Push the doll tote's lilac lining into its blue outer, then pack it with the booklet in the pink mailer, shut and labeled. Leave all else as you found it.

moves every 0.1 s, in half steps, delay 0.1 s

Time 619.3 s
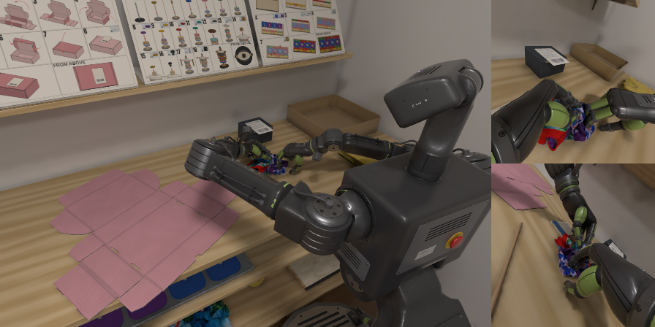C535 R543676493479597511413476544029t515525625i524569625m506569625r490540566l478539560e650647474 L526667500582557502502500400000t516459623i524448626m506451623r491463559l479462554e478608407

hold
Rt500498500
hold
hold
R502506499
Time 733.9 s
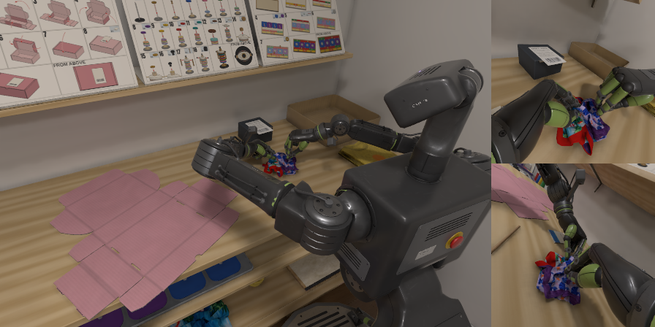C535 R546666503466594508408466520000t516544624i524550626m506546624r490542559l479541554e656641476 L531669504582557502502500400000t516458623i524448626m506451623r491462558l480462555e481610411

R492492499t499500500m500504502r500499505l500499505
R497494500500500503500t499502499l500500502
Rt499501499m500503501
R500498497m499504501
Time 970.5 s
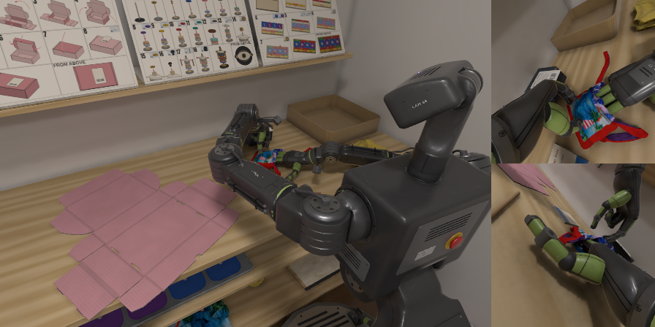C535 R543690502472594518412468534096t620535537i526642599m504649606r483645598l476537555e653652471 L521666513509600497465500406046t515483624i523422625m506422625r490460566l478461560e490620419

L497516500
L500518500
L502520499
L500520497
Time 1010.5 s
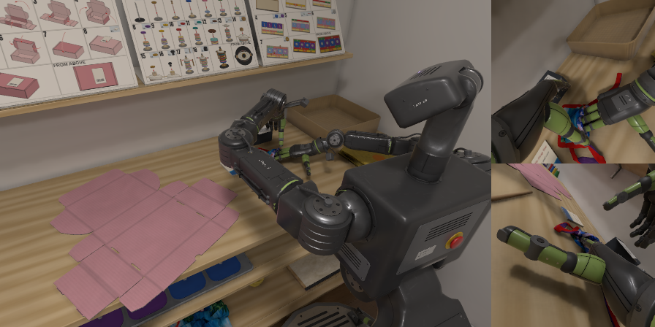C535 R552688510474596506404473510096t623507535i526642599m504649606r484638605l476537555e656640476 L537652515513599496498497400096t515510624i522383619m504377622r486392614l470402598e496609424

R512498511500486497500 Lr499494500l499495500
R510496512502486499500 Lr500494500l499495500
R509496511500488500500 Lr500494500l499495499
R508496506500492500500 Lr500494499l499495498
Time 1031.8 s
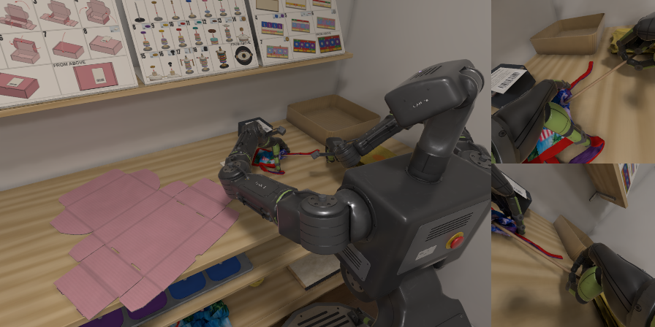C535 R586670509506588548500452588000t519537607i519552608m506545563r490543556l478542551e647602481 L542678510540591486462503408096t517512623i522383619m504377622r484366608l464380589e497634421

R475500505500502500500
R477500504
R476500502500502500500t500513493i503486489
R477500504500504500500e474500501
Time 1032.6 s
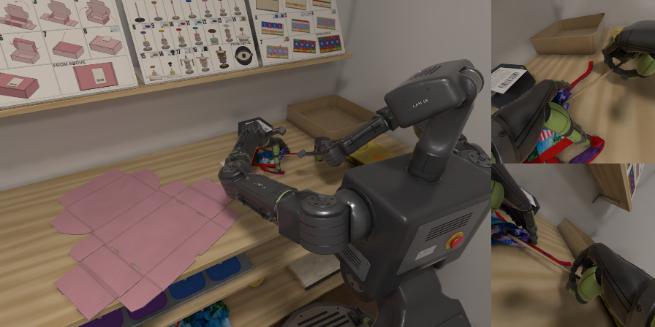C535 R576671512507588548502452588000t519538607i519552608m506545563r490543556l478542551e637603482 L542678510540591486462503408096t517512623i522383619m504377622r484366608l464380589e497634421

R499498498
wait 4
R500496500
hold
R501498502500502500500
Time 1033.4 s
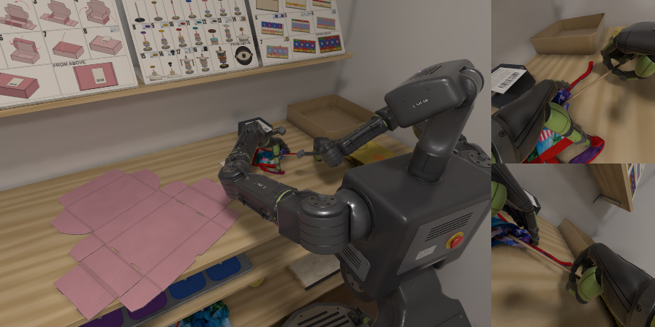C535 R575671512507588548502452588000t519538607i519552608m506545563r490543556l478542551e637604482 L542678510540591486462503408096t517512623i522383619m504377622r484366608l464380589e497634421

hold
hold
R496498498
R492498499500504500500
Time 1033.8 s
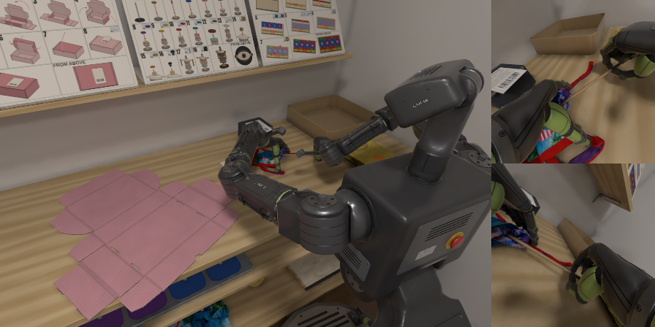C535 R575671512507588548503452588000t519538607i519552608m506545563r490543556l478542551e636604482 L542678510540591486462503408096t517512623i522383619m504377622r484366608l464380589e497634421

R487500503500508500500
R483502504500508500500
R481502505500510500500
R481500505500510500500
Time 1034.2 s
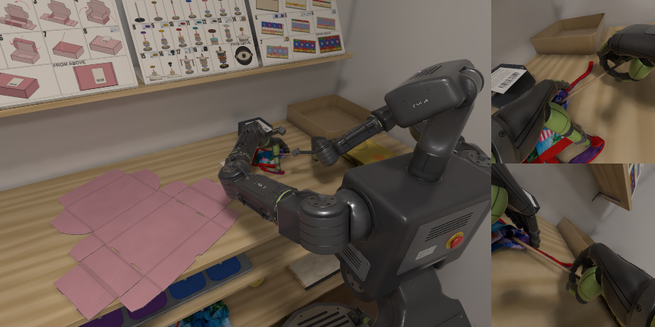C535 R573672513509588547507452587000t519538607i519552608m506545563r490543556l478542551e633605482 L542678510540591486462503408096t517512623i522383619m504377622r484366608l464380589e497634421

R480500504500510500500
R483500504500510500500
R484500503502508499500
R484500503502508499500
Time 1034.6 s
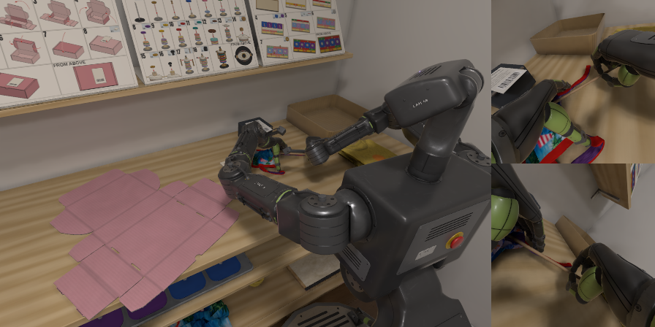C535 R569672514513588546514452587000t519538607i519552608m506545563r490543556l478542551e626607481 L542678510540591486462503408096t517512623i522383619m504377622r484366608l464380589e497634421

R488500502500506500500
R493498501501504502500
hold
hold
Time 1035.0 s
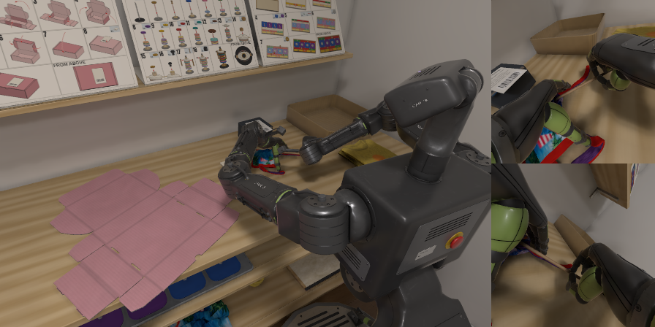C535 R566672515515587546518452586000t519538607i519552608m506545563r490543556l478542551e622609480 L542678510540591486462503408096t517512623i522383619m504377622r484366608l464380589e497634421

hold
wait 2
Rt500513493i503485488
hold
hold
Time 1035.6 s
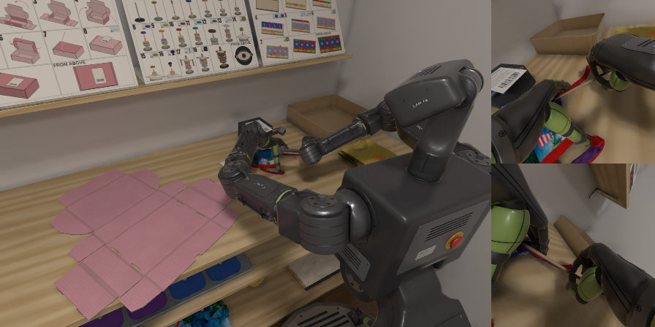C535 R566672515515587546518451586000t519537607i519552608m506545563r490543556l478542551e622609480 L542678510540591486462503408096t517512623i522383619m504377622r484366608l464380589e497634421

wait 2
R500498497500502500500 L499506496506500498500
R500498494 L499502496510498497500
R499498490500504500500 L499498496513498494500
R498498486502506499500 L498496494515498493500
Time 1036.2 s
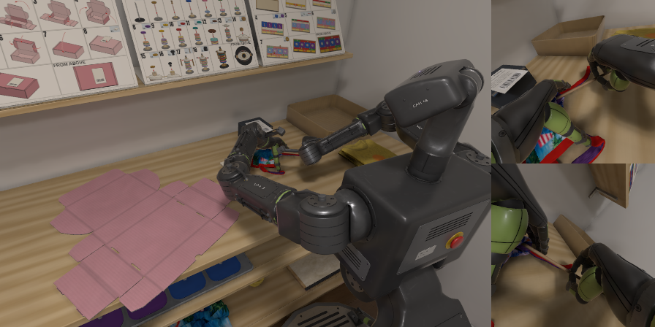C535 R566672514516587546519451585000t518537607i519552608m506545563r490543556l478542551e622609480 L541677510541590490463507408096t517512623i522383619m504377622r484366608l464380589e495636419

R498498486502506499500e483500496 L499498496513498494500
R498498486502506499500e486498496 L500500497
R499496490502506499500 L500502497504500499500e495502497
R500498494500504500500
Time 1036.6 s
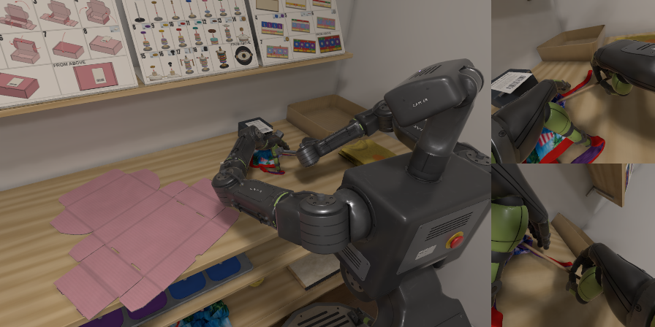C535 R566672511518587546522450584000t518537607i519552608m506545563r490543556l478542551e619609479 L541676510544589496464514408096t517512623i522383619m504377622r484366608l464380589e493637417

hold
R502498496
hold
R502498499
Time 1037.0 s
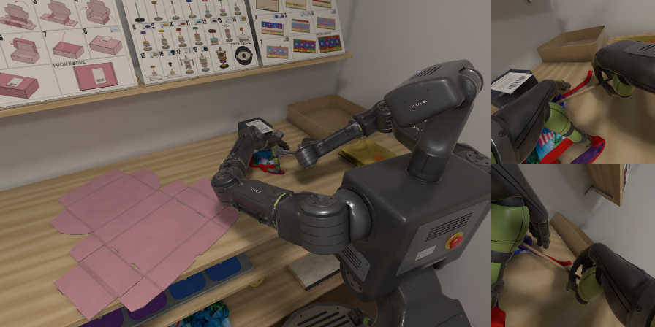C535 R565672510519587546523450584000t518537607i519552608m506545563r490543556l478542551e618610479 L541676510545589497464515408096t518512623i522383619m504377622r484366608l464380589e492637417

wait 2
Lt497497501i500501501m500512503
hold
Lm500510502
hold
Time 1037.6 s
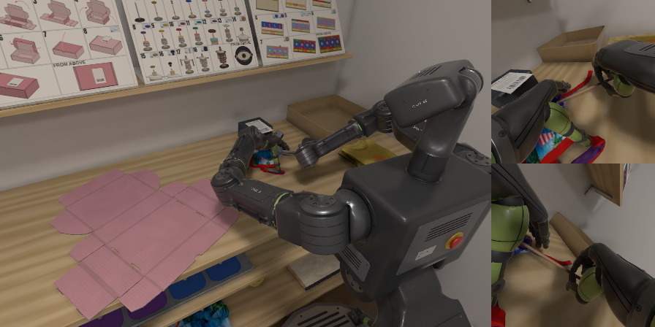C535 R566672511519587546523450584000t518537607i519552608m506545563r490543556l478542551e618610479 L541676510545589497464515408096t518512623i522383619m504386624r484366608l464380589e492637417

Lm500502500
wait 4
L502504499500500500500
L503506500497500503500
L504510505493500504500t497497501
L505512506491500505500
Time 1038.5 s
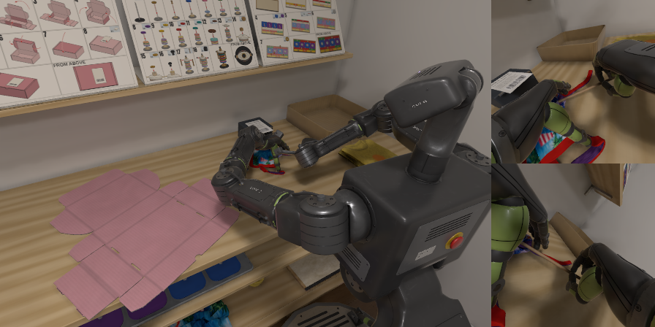C535 R565672511519587546523450584000t518537607i519552608m506545563r490543556l478542551e618610479 L541677510544590495463512408096t518512623i522384620m504390625r484366608l464380589e494636418

Rt499512493i503485487 L504512505491500505500
L504512505491500505500
L503510503493500504500
L501512502495500504500m498499501
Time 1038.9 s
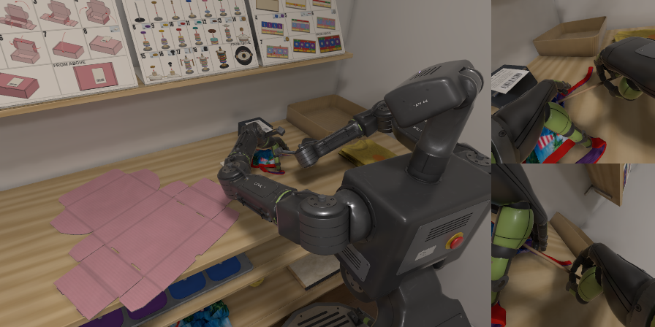C535 R566672511519587546523450584000t518537607i519552608m506545563r490543556l478542551e618610479 L541678511541590488463505407096t518512623i522384620m505391624r484366608l464380589e497634421

Lm497498501
Lm494497501
L503514497m492496501
Lm491496500
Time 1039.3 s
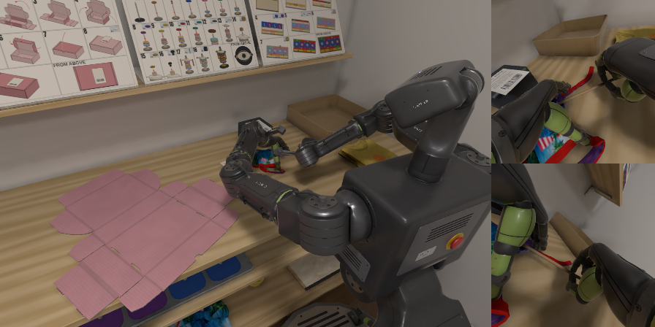C535 R565672510519587546523450584000t518537607i520552608m506545563r490543556l478542551e618610479 L541677512541591488463505407096t516511624i522384620m505390625r484366608l464380589e498633422

Lm491497500
Lm492498499
Lm495500499
R498500501 Lm498502499
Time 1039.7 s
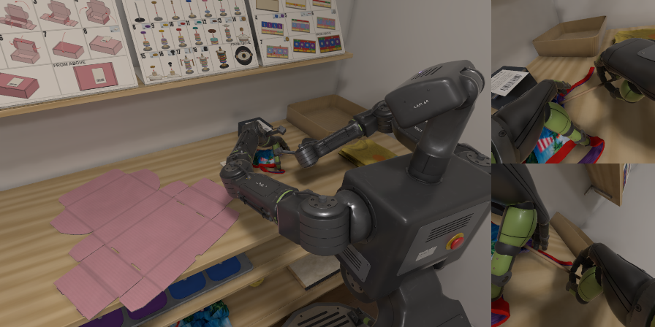C535 R566672511519587546523450584000t518537607i520552608m506545563r490543556l478542551e618610479 L542677512541591489463505407096t516511623i522384620m501387624r484366608l464380589e498634422

R495500504500498500500 Lm500505500
R494498505 Lm502507501
R491498505503498500500 Lm502510502
R491498505503496500500 L500512494m502512504
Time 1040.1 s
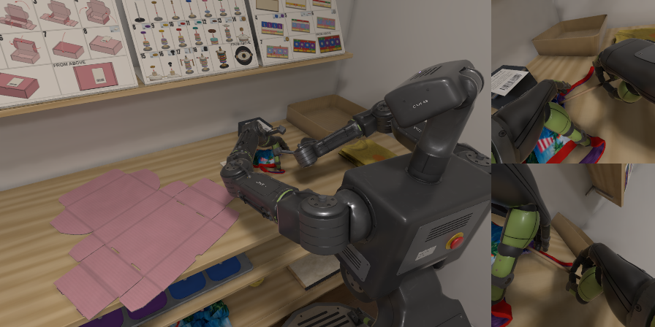C535 R564672512519586547522450584000t518537607i520552608m506545563r490543556l478542551e617610479 L542678512540591488463504407096t517512623i522384620m505388623r484366608l464380589e498633422

R491498505501496502500 Lm501512504
R491498508501496502500 Lm499511505
R490500506 Lm497511504
R491500505501498502500 Lm495510503
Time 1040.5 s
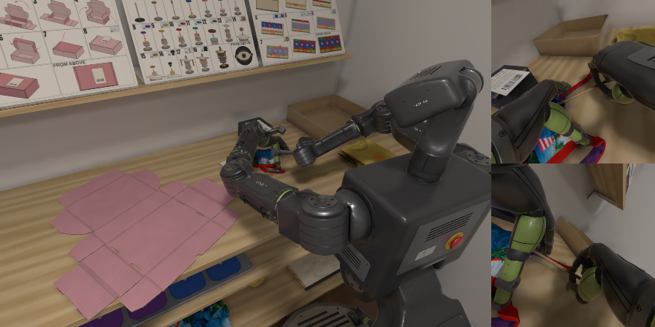C535 R562672513517586548520449584000t518537607i520552608m506545563r490543556l478542551e617610479 L541677513541591489464505407096t517511624i522384620m506391626r484366608l464380589e498633422

R494498505501498502500 Lm493509501
R495498504503498500500 Lm493508500
Lm493505499
Lm494504498
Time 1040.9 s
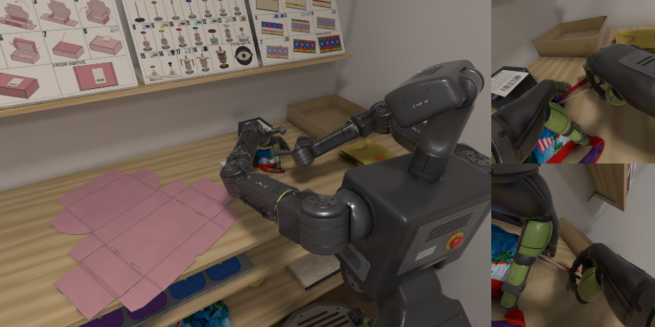C535 R560672514516585549519448583000t518537607i520552608m506545563r490543556l478542551e616611478 L542677512541591489463505407096t516510624i522384620m503391625r484366608l464380589e498633422

R500498500 Lm496504499
Lm498503500
Lm500502502
Lm502503504
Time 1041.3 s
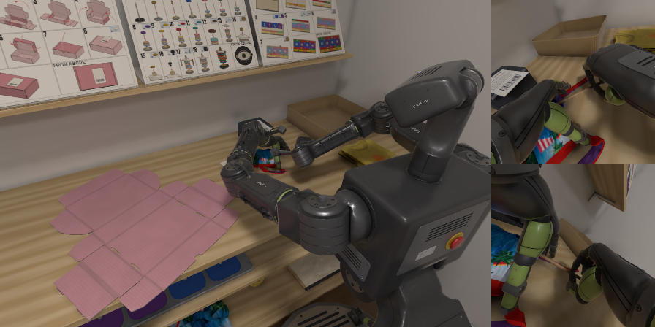C535 R560672514516585549519448583000t518537607i520552608m506545563r490543556l478542551e616611478 L542677512541591488463504407096t516510624i522384620m502391623r484366608l464380589e498633422

Lm504506505
R506498498
R512498495498500501500 Lm502505503
R520498493 Lm499504502
